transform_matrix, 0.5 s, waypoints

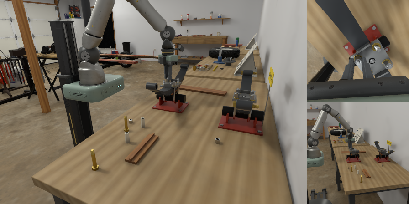R 469 116 959, 0 0 -100, 85 -52 0, 18. Base. Camera 829 -833 1216, -40 84 -37, 91 42 -3
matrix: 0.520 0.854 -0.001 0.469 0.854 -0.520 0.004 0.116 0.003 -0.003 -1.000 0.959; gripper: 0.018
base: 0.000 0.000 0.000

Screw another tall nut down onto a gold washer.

matrix: 0.513 0.858 -0.001 0.470 0.858 -0.513 0.004 0.115 0.003 -0.003 -1.000 0.959; gripper: 0.029
